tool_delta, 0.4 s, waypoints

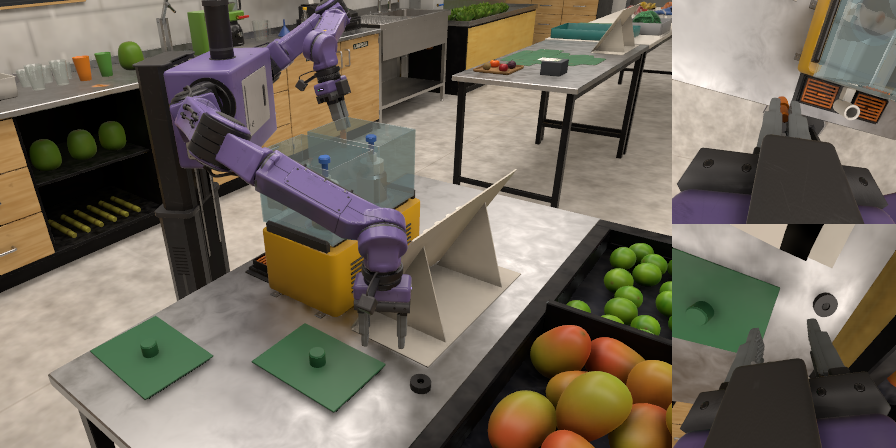R 57 623 778, 1 100 0, 99 -1 -17, 54. L 0 424 1444, 25 96 -16, -55 1 -84, 11. Base. Camera 718, -2 45 89, 100 4 0

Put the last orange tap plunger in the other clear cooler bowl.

R500500500 L505605481499500500489 B500500500
